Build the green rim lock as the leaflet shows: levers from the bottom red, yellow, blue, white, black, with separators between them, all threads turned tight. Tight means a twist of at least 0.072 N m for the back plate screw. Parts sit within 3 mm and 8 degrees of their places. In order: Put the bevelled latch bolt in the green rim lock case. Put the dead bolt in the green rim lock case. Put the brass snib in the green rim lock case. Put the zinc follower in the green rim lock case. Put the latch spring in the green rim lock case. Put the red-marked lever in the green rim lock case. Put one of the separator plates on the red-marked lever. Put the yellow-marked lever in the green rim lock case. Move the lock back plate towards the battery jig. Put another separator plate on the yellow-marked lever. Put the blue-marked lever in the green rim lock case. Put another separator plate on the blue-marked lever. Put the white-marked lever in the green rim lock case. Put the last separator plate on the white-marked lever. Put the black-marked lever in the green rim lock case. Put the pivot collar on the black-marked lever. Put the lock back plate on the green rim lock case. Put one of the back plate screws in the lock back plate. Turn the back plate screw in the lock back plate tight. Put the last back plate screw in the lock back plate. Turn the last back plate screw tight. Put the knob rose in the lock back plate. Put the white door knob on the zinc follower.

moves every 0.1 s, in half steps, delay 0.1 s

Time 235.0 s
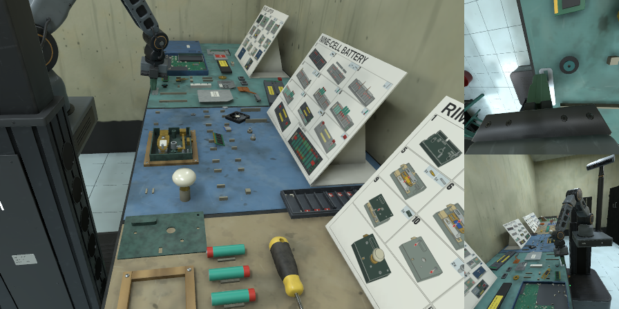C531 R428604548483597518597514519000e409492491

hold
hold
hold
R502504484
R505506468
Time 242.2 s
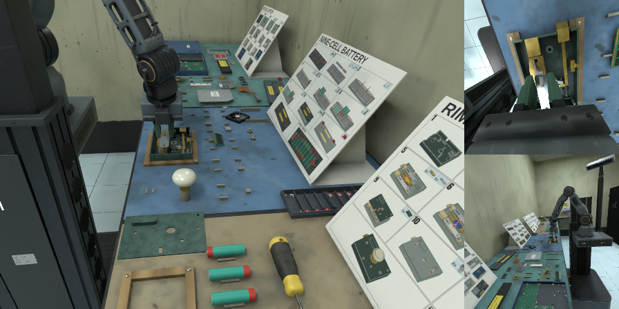C531 R463596435495597525599500516021e418478433

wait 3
R493502512
R490502524500498500500
R487500528
R488500525
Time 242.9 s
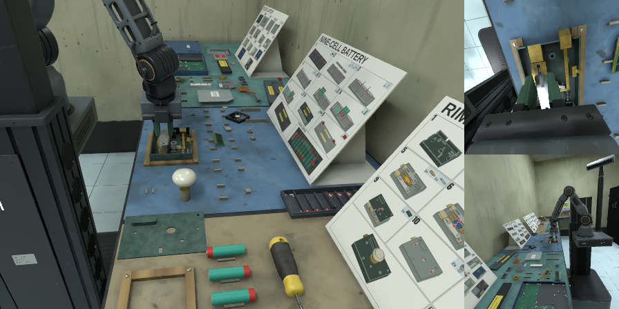C531 R461596438495597525599500517021e417478434

R494502516
R499504506
R500506500
R500506500
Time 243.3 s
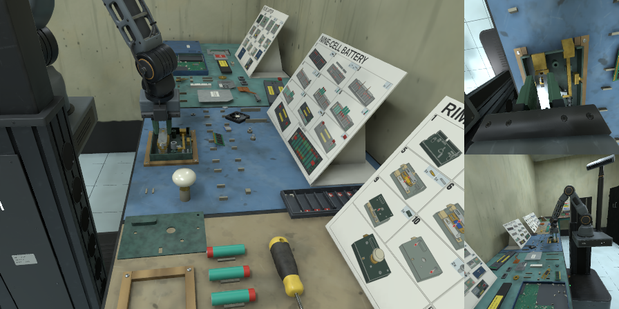C531 R460597441495597525599501517021e417477436

R500508500
R500510500
R500510500
R500510500
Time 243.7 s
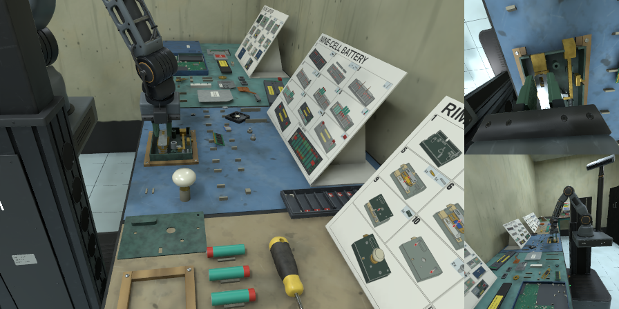C531 R460599441495597526599501517021e418478435

R500510500
R500510500
hold
hold
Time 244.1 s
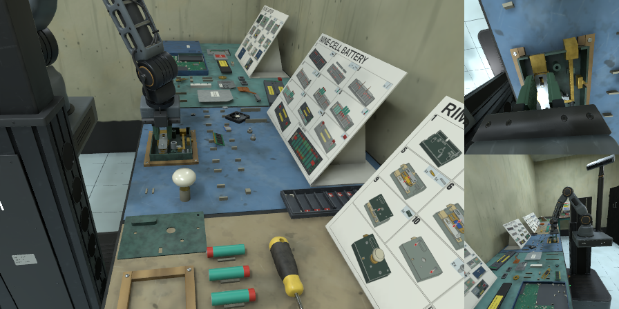C531 R460601441495597525599501517021e420479435

hold
R500500500500500500510
R500500500500500500505
hold
hold
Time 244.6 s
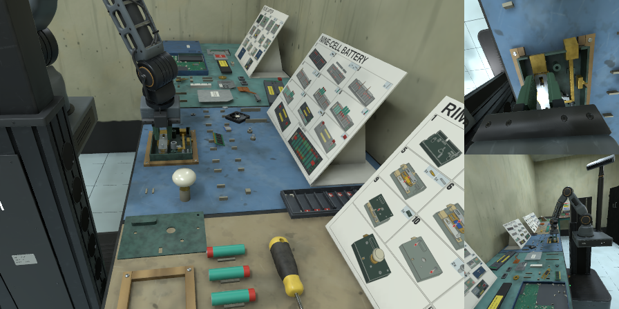C531 R460601441495597525599500517025e421479435

R500494500
R500484500
R498474501
R500462500
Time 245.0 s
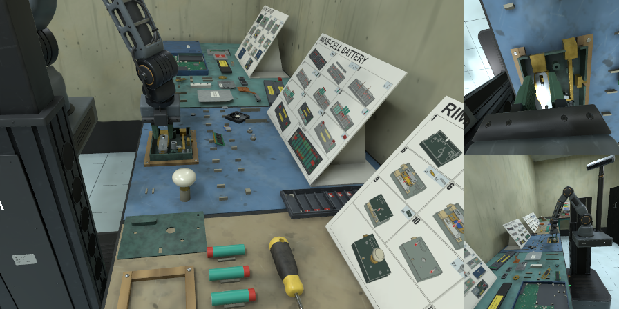C531 R460599441495597525599500517026e419479435

R500462500
R500472500
R500484500
R500494500
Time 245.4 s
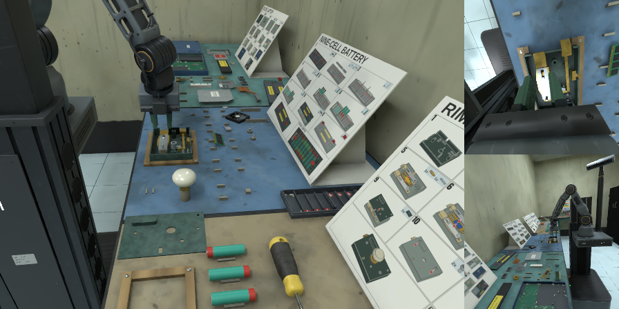C531 R460592441495597525599500517026e413475436

R500498500
hold
hold
R500500514500500500513
R499502534
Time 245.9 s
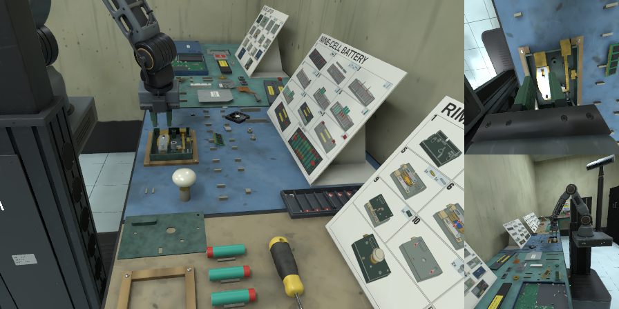C531 R460591441495597525599500517026e412475437

R497502560497502499500
R496502580496504501500
R497502599496506501500
R496502612496508501500
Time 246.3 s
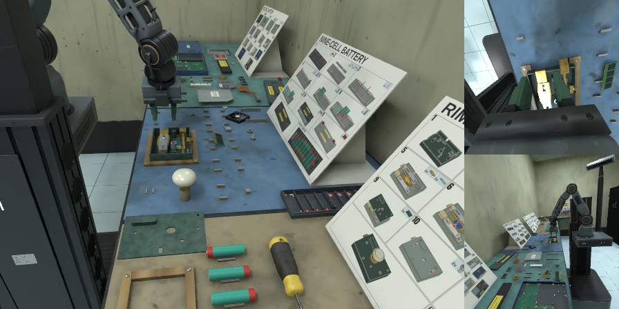C531 R459591453495597523599501516039e412474442

R494502615496508501500
R495502617496508501500
R497502616496508501500
R497502616494510499500
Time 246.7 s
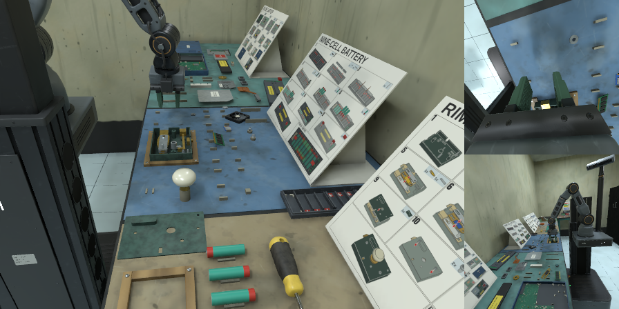C531 R458592479496598519600502509039e412475453

R495504617493510500500
R496504619493510500500
R496502619493510500500
R495502617494510502500
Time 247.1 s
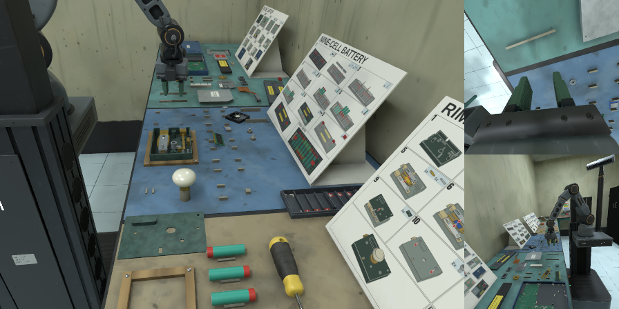C531 R457592504498599514600502502039e413479465

R496504619494510499500
R498504618494510499500
R497502616494510499500
R497504616494510499500
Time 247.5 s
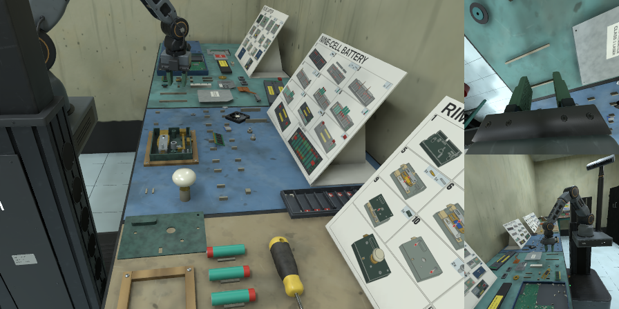C531 R456593530498600508600502494039e414487480

R495504617494510499500
R495504617494508499500
R496504614494508499500
R497504613497508499500
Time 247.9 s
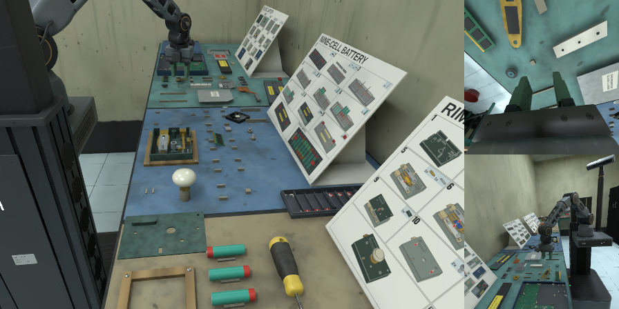C531 R454593556500600503599501487039e415500495

R498504600497504499500
R497502584497504499500
R499502559
R500502536
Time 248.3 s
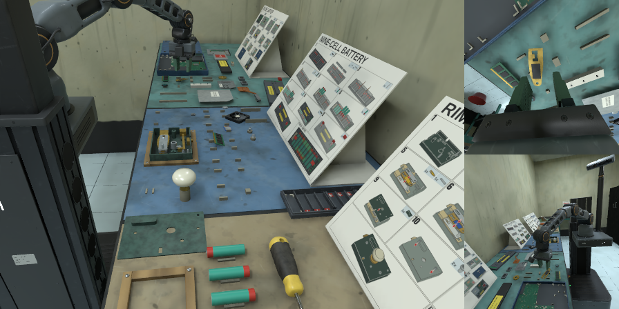C531 R453594579500600499598500482039e415520507

hold
R501500504
hold
hold
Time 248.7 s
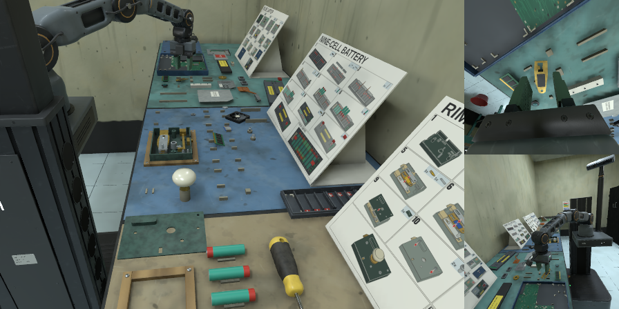C531 R453594583500600500598500482039e415528510

hold
hold
hold
R500508500504504499497
R500516500509508496500
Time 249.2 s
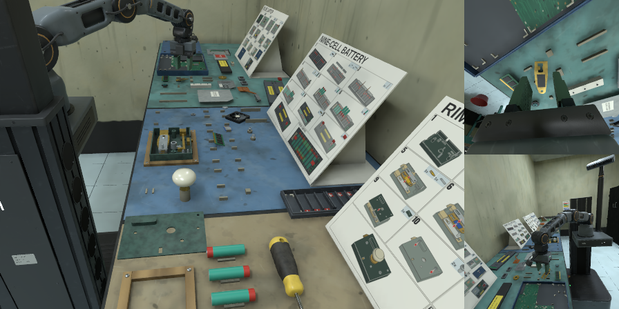C531 R453594583500600501598500481039e415528510

R498522501514512495500
R498524501518514495500
R500520500517512496500
R499516498511508498500
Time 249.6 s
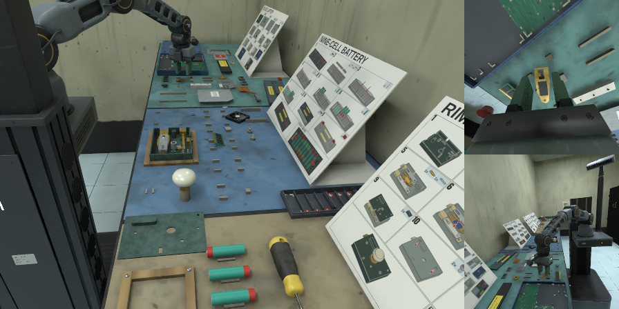C531 R453599584504599511596499472036e415521508

R500516500504504499500
R500518500
R500518500
R500516500
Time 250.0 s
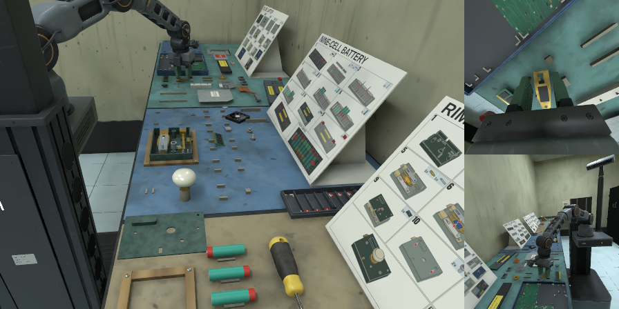C531 R453603583505599515595500470036e415520507

R500510500
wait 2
R500504500
R500502500499500498495
hold
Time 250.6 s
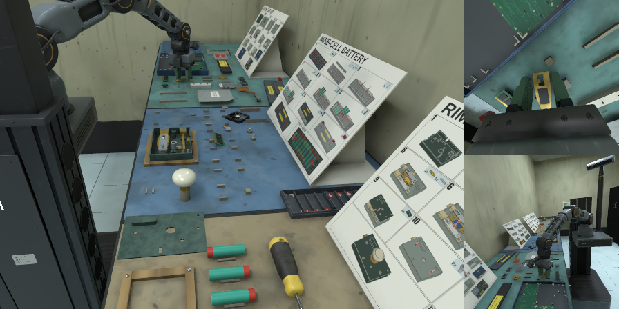C531 R453604584504599515595500470036e415521508

hold
R500502500500500500500
R500502500500500500495
hold
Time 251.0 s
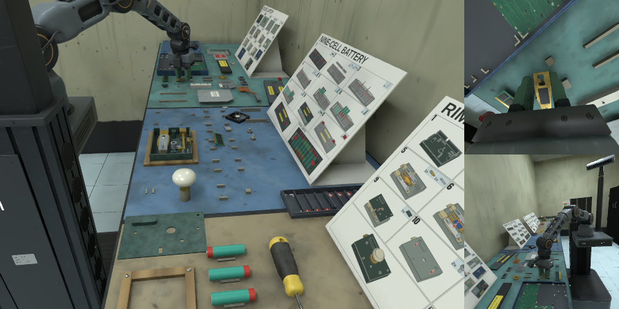C531 R453604584505599515595500470031e415521508

R500502500500500500495
hold
R500502500500500500495
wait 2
R502494499500500500504
R502486499500500500492
R501480502
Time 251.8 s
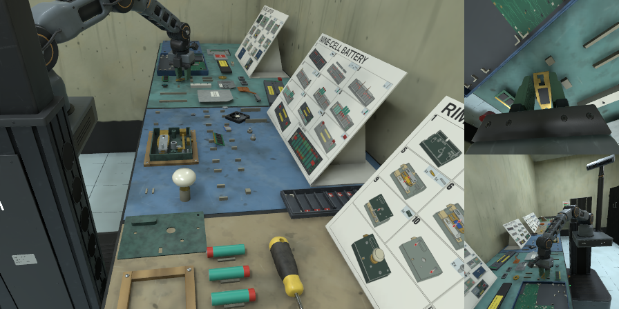C531 R453604583504599515595500470028e415521507

R500480500
R500486500
hold
hold
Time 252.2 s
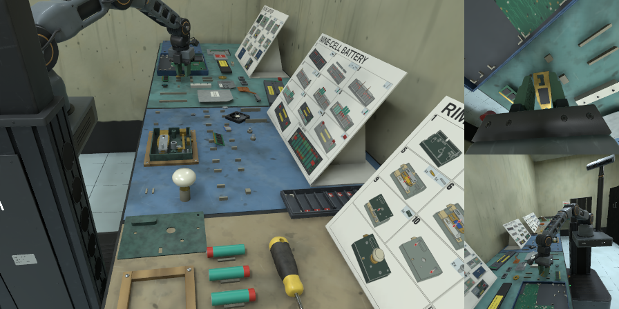C531 R453600583504599515595500470028e414519507

hold
R500486493500500500490
R501472480
R504470449500496500500
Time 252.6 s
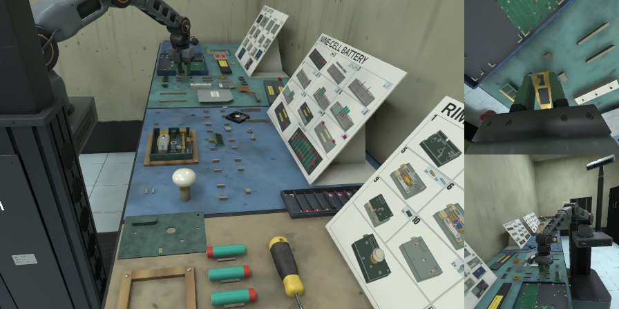C531 R453598582505599515595500470028e414517506

R504476417502494499500
R507484393503492501500
R507494379503490501500
R508500376503490501500
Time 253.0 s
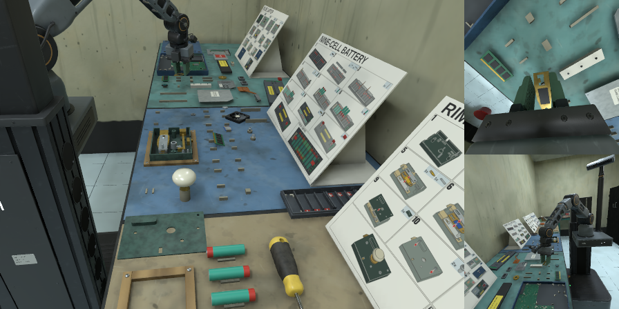C531 R454594563504598518597501475028e414501496

R508500376503490501500
R507498375503488501500
R507498375503486501500
R508500376503486501500
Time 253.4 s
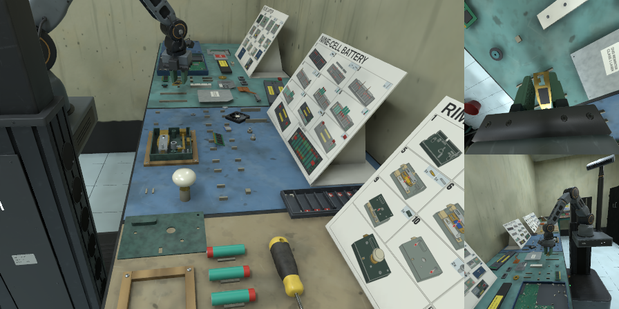C531 R456594535502598521599501483028e414488481

R509500378503486501500
R509500378503486501500
R509500378504486499500
R509500378504486499500
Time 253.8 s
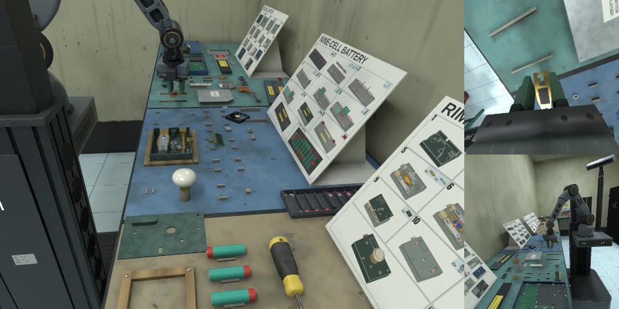C531 R458594508500597525600502494028e414480467

R507500379504486499500
R508500376503488498500
R509500375503488498500
R508500376504488499500
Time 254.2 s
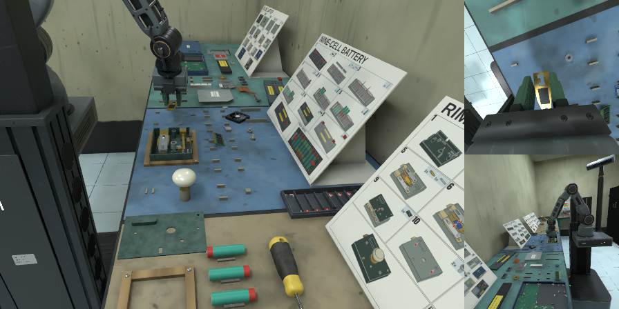C531 R460593480499596529600500504028e414477454

R509502378503488501500
R511500377502488499500
R510500380502490499500
R508502391503492501500
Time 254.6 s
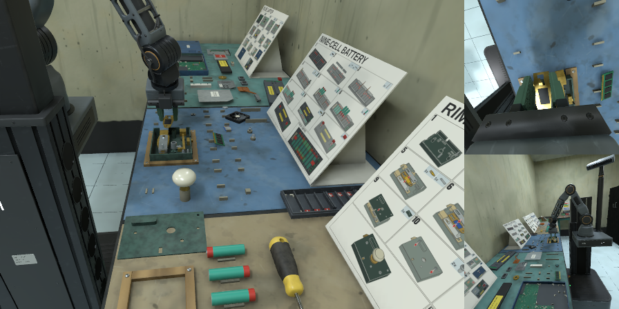C531 R461593453497595531599499513028e415476441

R506506406503494501500
R508508434
R506510462500498500500
R503508483
